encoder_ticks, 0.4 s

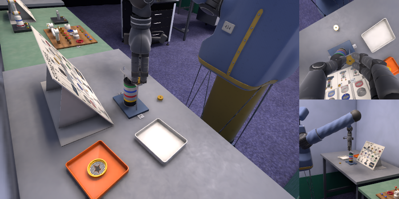R joints 120 23 -108 111 -75 24 116, 677 -17 999, -1 0 -100, 48 88 0, 14, tips 0 -19 176, 15 16 177, -15 19 177. Torso joints 577. Base. Camera 968 431 1347, -47 -60 -65, -82 56 8
3415,2306,820,3311,1198,2320,3366,14,0,-19,176,15,16,177,-15,19,177,577,0,0,2048

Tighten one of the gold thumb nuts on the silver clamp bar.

3414,2304,821,3312,1200,2319,3826,0,0,-1,169,15,3,173,-15,7,173,578,0,0,2048
